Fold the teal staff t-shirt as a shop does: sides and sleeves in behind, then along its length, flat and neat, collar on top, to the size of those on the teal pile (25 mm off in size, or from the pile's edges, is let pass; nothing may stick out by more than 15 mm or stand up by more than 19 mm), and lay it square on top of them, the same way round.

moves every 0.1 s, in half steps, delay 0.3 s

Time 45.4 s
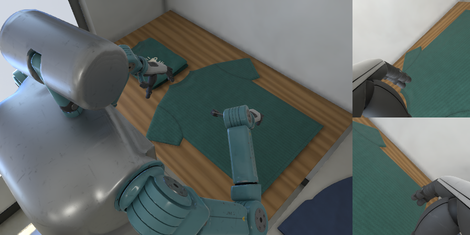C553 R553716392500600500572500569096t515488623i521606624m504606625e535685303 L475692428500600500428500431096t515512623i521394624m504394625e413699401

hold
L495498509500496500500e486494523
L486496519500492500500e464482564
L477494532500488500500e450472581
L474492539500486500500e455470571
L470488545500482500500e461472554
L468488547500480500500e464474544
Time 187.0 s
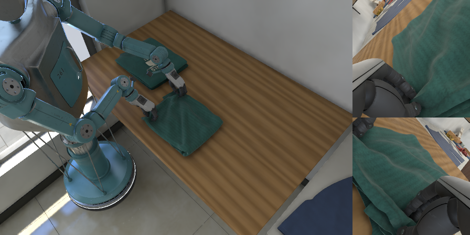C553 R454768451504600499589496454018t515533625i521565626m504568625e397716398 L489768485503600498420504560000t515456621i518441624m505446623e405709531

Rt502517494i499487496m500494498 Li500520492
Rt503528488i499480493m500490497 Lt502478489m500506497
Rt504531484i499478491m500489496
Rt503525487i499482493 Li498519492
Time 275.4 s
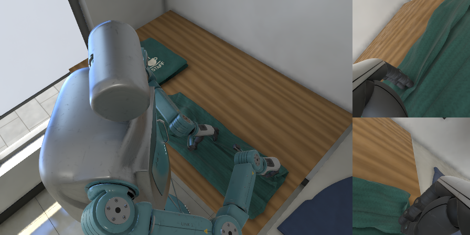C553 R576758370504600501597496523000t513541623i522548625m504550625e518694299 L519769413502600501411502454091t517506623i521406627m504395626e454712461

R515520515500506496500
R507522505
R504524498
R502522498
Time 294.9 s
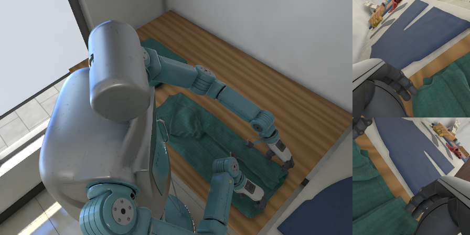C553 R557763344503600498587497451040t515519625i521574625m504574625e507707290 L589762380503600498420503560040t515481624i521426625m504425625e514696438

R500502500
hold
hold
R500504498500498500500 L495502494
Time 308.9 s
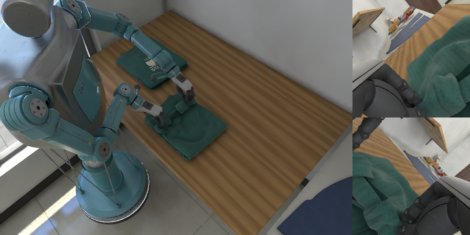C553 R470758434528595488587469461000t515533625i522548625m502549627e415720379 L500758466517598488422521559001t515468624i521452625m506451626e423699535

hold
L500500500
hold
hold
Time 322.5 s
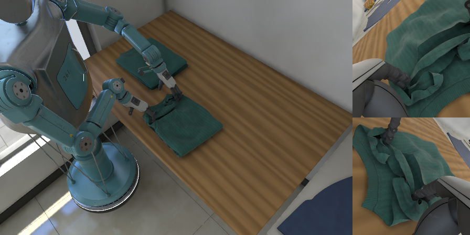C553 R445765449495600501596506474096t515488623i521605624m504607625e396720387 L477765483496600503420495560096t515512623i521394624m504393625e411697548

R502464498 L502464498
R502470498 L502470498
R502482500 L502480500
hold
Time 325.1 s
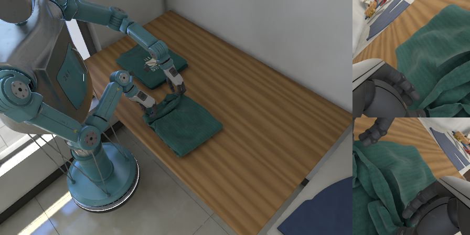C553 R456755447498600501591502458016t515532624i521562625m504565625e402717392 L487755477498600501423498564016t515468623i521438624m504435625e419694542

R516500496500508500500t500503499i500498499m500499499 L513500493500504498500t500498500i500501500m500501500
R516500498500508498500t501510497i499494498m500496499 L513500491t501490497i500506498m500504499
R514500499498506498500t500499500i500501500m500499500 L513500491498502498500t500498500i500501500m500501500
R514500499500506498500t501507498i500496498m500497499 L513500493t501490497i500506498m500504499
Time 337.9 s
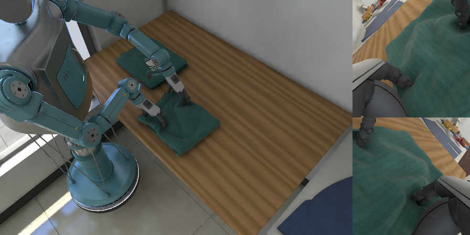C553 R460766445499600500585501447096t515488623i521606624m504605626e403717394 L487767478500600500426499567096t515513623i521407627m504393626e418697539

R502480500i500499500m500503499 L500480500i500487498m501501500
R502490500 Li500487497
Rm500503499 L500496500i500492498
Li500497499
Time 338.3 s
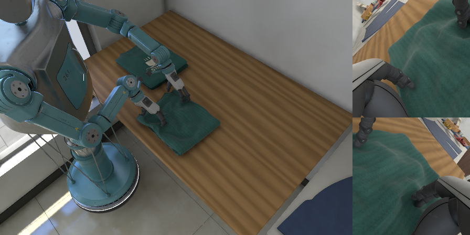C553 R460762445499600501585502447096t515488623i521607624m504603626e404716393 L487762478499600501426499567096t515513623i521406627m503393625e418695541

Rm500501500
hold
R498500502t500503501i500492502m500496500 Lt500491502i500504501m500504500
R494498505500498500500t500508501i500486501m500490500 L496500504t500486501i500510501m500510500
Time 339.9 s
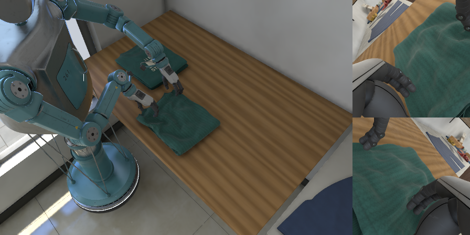C553 R453758453504600498591495460052t516514624i521579625m504582625e403717395 L480758484502600499424502565047t515482624i521421626m504419625e411695550

R491496509m500501500 L493496507
R495498507500498500500 L496498504
hold
R500500500
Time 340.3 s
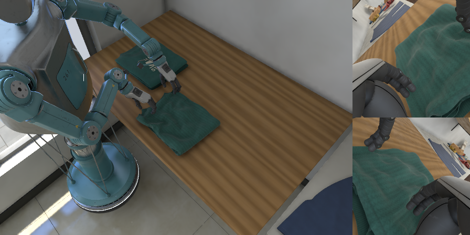C553 R451757455507600497593493464055t515512624i521582625m504582625e402717395 L478757486502600498424503564055t515488624i521418626m504418625e409694553

hold
Rt500501500i500499500m500499500 Lt500499500
R498504502500502500500m500498500 L500502500498500498500t500495500i500505500m500505500
R496508502500504498500t500509500i500495500m500497500e504496504 L500508502498500496500
R490514505500508496500t500503500i500497500e507496507 L500514504498502496500t500499500i500501500m499500500
R488516505498510496500t500505500i500497500m500498500e505496512 L503518506495502494500t500491499i500505499m500502500
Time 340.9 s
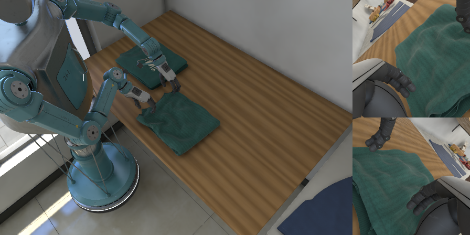C553 R451757455506600497593493464054t515512624i521581625m504582625e402717396 L478757486502600498424503564055t515488624i521418626m504418625e409694553

R489518507498512496500t501515498i500490499m500493499e500498518 L503520506495502494500t500501500i500501500m499500500
R489518509498512496500t500503500i500497500m500499500e498496518 L501518506495502494500t500492499i500507499m500504499
R489518507500510496500t499497500i500501500m500499500e500496516 L500516504495504494500t500503500i500499500m500501500
R490514505500508498500e501496514 L500516504496504496500
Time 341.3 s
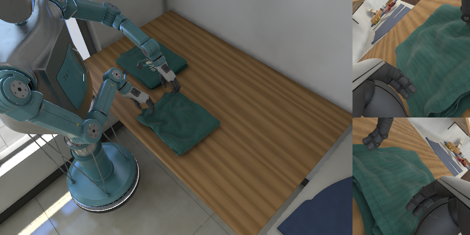C553 R449760456508600496591491459046t515517624i521578625m504579625e403716398 L479760487506600495424507565044t515481624i521423625m504422625e407695553

R494510503498506498500e503498510 L500512502
Rt500498500
hold
hold
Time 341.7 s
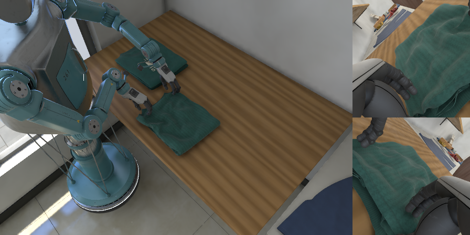C553 R447763457510599494587488453044t515518624i521576625m504577625e403716401 L479763488509599492426512567044t515482624i521424625m504423625e407696553

hold
R500506500 L502506500
R502510500e508496499 L502510498
R502516500e512494499 L500514498
R502518500e510494499 L498516498
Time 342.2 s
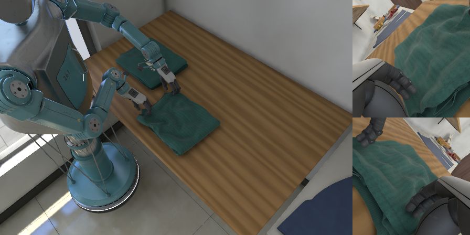C553 R447763458511599494587487452045t515517624i521577625m504577625e403716401 L479763487509599492426512567045t515483624i521423625m504423625e407696553

R502518500e504496500 L500520498
R502516500 L500518498
R502516500 L500516498
R502514500 L500512500
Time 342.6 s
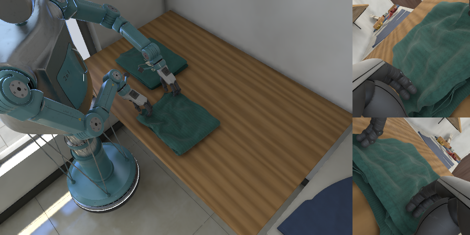C553 R447767457511599494587487452045t515517624i521577625m504577625e405715401 L479767487509599492426512566045t515483624i521423625m504423625e407697552

L500510500500500500500
hold
Lt500500501
Rt501499500
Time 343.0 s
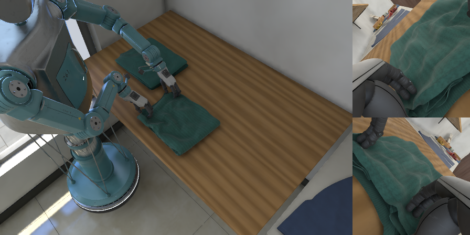C553 R447768457512599493587487452044t515517624i521577625m504576625e405714402 L479769487509599492426512566045t515483624i521423625m504423625e407698551

Rm500501501
Rt501505500i500495500m500496501 L498510500500500498500t500495500i500504500m500505500
R500510500500500498500 L498510500498500496500
R500510500498500496500m500496500 L498510502496500496500i500504500
R498510500498500496500t500504500i500495500m500495500 L498510502493500495500i500504500m500505500
R500510498498500496500t500504500i500495500 L498510502493500495500t500495500i500504500
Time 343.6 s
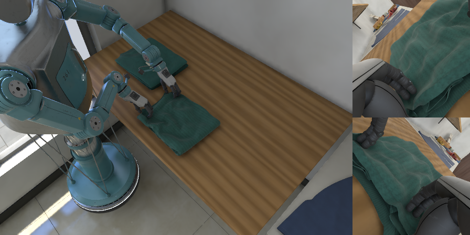C553 R448768457512599493587486452042t515518624i521575625m504575625e405715402 L479768487510599492426513566044t515484624i521425625m504425625e407698551

R500510498495500494500i500495500m500495500 L498510500495500494500i500504500m500505500
R500510498495500494500t501504500i500495500m500495500 L500512500495500494500t500495500i500504500m500505500
R500510498495500494500t501504500i500495500 L500512500493500495500t500494500i500504500m500505500
R502510496495500494500t501504500i500494500m501495500 L500512500493500495500i500504500m500505500
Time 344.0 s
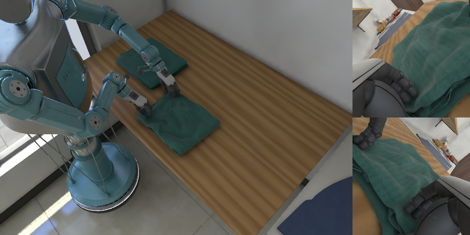C553 R448768458516598492586482452035t514521624i521571625m504571625e404715403 L479768487513599488427517566037t515482624i521429625m504431625e405698552

R500510496495500494500t501504500i500494500m501495500 L500512500495500494500t500495500i500505500m500505500
R500510498495500494500t501504500i500494500m500495500 L498512502495500494500t500495500i500505500m500505500
R500510498495500494500t500504500i500493500m500495500 L498512502495500494500t500495500i500505500m500505500
R502510498495502494500t500504500i500493499m500494499 L498512500495500494500t500495500i500505500m500505500
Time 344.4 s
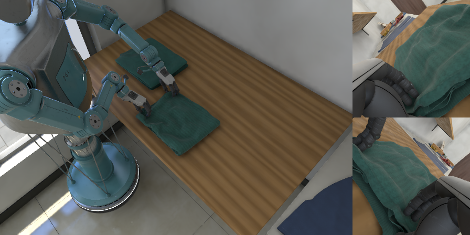C553 R447768458520597489585477453026t515525624i521565626m504567625e403715404 L479768487516597485427522565027t515477624i521434625m504437625e404698553

R500510496495502494500t500504500i500492499 L500510500495500492500t500496500i500505500m500505500
R500510496495500494500t500504500i500493499m500494499 L500510500493500495500t500496500i500506500m500505500
R500510498495500494500t500504500i500494500 L500510502493500495500t500495500i500506500m500505500
Rt500504500i500494500m500495500 Li500507499m500506499
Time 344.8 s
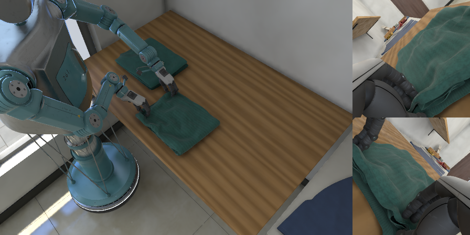C553 R448768458524596487584473453018t515528624i521559626m504564626e403715405 L479768487520596482428526565017t515473624i521439626m504442625e402699553

R500508496498500498500t500504500i500494499m500494500 L498510500t500495500i500507499m500506499
R502508496t500504500i500493498m500499499 Lt500495500i500508499m500506499
Rt500505500m500500499 L498510500500500500500t500494500m500506500
R500508498t500506500 Lt500493500i500507499
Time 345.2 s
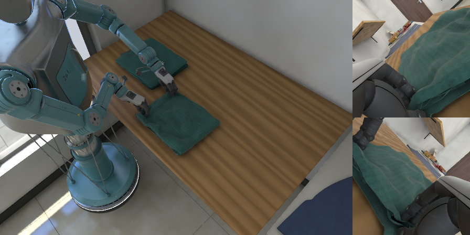C553 R447768458527595485583469454010t515532624i521553626m504561626e402715406 L479768487523595479429531564009t515469624i521444626m504447626e402699554

Rt500506500 Lt500496499m500502499
Rt500508498i499495498m500497499 Lt501485495i499512495m501507496
Rt502520492i498486494m500492497 Lt503473489i498518492m501511494
Rt503531486i497478490m501488496 Lt504464483i497523488m502514492
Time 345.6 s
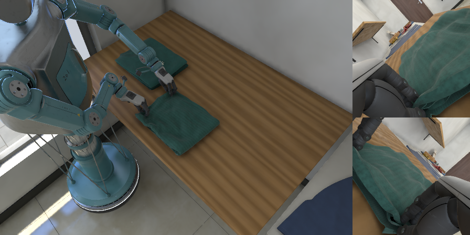C553 R447768458528595485583469454007t515534625i522551626m504562625e402715406 L479768487523595479429531563002t515467625i521449626m503450627e402699554

Rt504533484i497477488m501487495 Lt504464484m502513493
R500502498 L500504500
R502494496i497477488 L500496498
R503484494 L502484496
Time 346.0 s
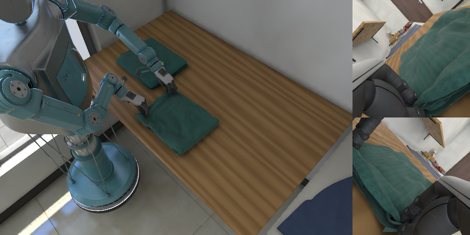C553 R448768458528595485583469454003t515537624i522550626m504558624e402715406 L479768487523595479429531563000t515466625i521451625m502452625e402699554

R503472494 L504470496
R504464496 L504464496
R504462496 L504462496
R504464498 L504464496
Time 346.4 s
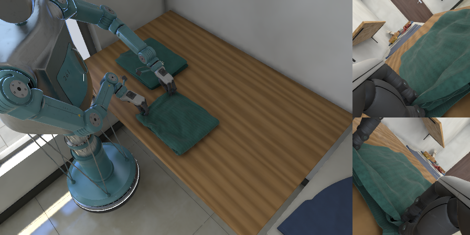C553 R448766457527595485583469454001t515537624i521551626m505555624e403715404 L479766487523595479429531564000t515465625i521451625m505451626e401699554

R504468498e516492494 L504468498
R504476498 L504476498
hold
hold
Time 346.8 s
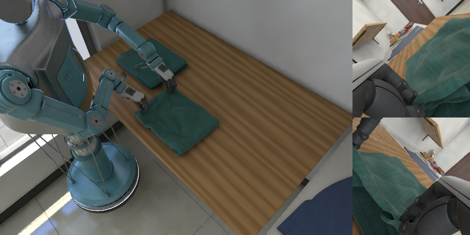C553 R449758456527595485583469454001t515537624i521551626m505555624e406714403 L480758486523595479429531564000t515465625i521451625m505451626e401697556

hold
hold
hold
hold
hold
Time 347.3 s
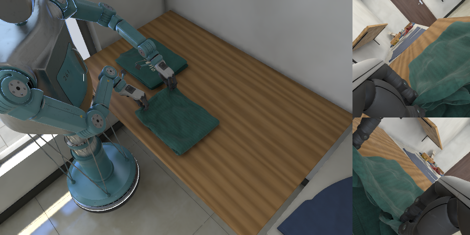C553 R449756456527595485583469454001t515537624i521551626m505555624e407713402 L481756485523595479429531564000t515465625i521451625m505451626e401697556

R506502497502502504500 L506502497502500502500
R512506497503502506500 L511504493504500504500
R516508494505502508500 L517506490505500506500
R518510494507502509500 L519510490507498507500
R517512492507504511500e511494493 L521512490509498509500
R517516492507504511500e515492492 L519514488509498509500
R516516494507504511500e515492492 L517516490509498511500
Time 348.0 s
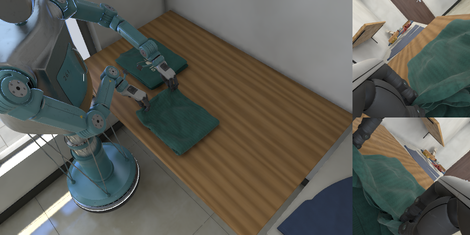C553 R452758455522597488584475452001t515537624i521551626m505555624e407713401 L484758484519597483428526564000t515465625i521451625m505451626e405697553

R514518495507504513500e513494493 L515518490509498511500
R510518495507502511500e511494493 L511518491509500509500
R505520493505502510500e509494491 L507518493509500507500
R504520496505500508500e509494491 L504520496507500507500
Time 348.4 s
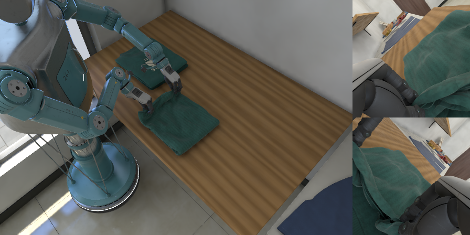C553 R454761454514599491584483449001t515537624i521551626m505555624e410711400 L487760482513598488426517565000t515465625i521451625m505451626e411697548

R504520498505500508500e509494493 L504520496507500507500
R502518498505500508500e509494493 L504520498507500507500
R502514498e508496495 L502516498
R502510498502500504500e506498497 L500512500502500502500
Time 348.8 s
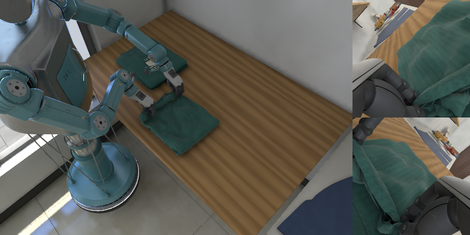C553 R455765454508600495585491447001t515537624i521551626m505555624e412710398 L488764481507600494425509565000t515465625i521451625m505451626e414698544

R500506498500500502500 L500506500
hold
hold
hold
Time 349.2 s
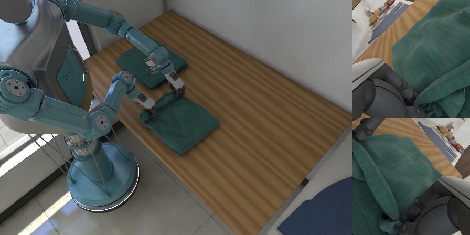C553 R455767454504600498585495447001t515537624i521551626m505555623e414709398 L488767481505600497425506566000t515465625i521451625m505451626e415698542

Rt504528487i498479490m500495498 Lt503470487i498518491m500510494
Rt502510496i500498498m499505501 Lt502488495i500501498m499495498
Rt500489500i500517500m499517502 Lt500509499i500479501m499476501
Rt500481501i500524500m499517502 Lt500518500i500479500m500475500
Rt500477501i500525499m500517501 Lt500522501i499474499m501479500
Rt500480500i499520498m500509500 Lt500518500i499480498m501490499
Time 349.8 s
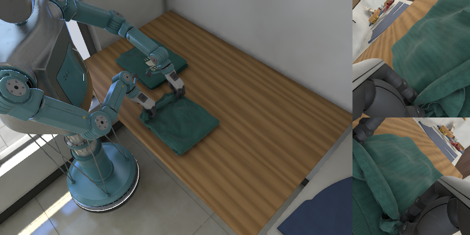C553 R455766453505600497585495447002t515538624i521552626m504557624e414709398 L488767481504600497425506566000t515464624i521449626m503449625e415698542

Rt500492500i500513498m500504500 Lt500506500i500485498
Rt500499500i500504500m500501500 Lt500499500i500491499
Rt500504500i500497501 Li501502501
Ri500494501 Lt500495500i500501502m500501500
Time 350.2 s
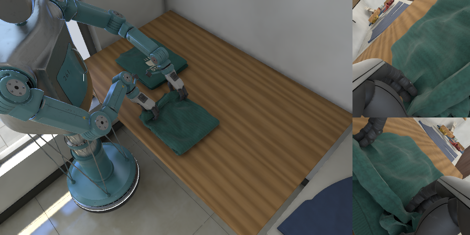C553 R455767453504600497585495447047t515515624i521579624m504575625e413710398 L488767481504600497425506566047t515485624i520421624m504425625e415698542

Ri500495501 Lt500489499i500506501m500503499
Lt501483497i500510500m500506499
Lt501480495i500513498m500507498
Ri500499500 Lt501489497i500509499m500506499
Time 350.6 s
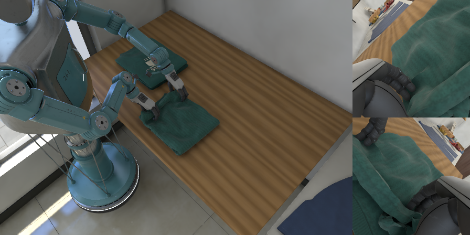C553 R455767453504600497585495447044t515518624i521577625m504576625e413710398 L488767481505600497425506566043t515480624i521419625m504425625e415698542

Lt500498500i500503500m500504500
R498502502i500499500 L496500502500500502500t499504502i500499501
R494502505 L494502505t499505503i500498501
R492502505 L495502507t499504502
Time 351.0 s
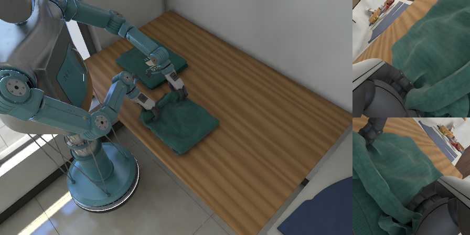C553 R455767453504600497585495447043t515518624i521577626m504576625e413710398 L488767481504600497425506566017t516463620i521430624m504432624e415698542

R492500505 L495502507t500503501
R494500503 L495500507m500501501
R494500503500500502500 L495500507
R494502505 L492502505t500501500
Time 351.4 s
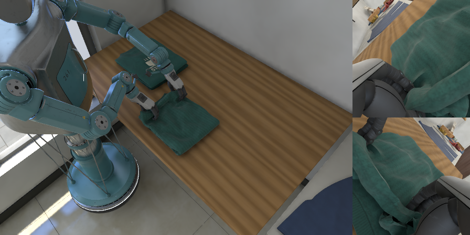C553 R454767454504600497585495447043t515518624i521576626m504576625e413710398 L487767482504600497425505566023t515468623i521428625m504433624e414698543

R494502505i501499499 L492502505t500501501
R492502505 L494502505
R492500505 L494500505502500502500t500501501
R494500505i500499500 L494500505
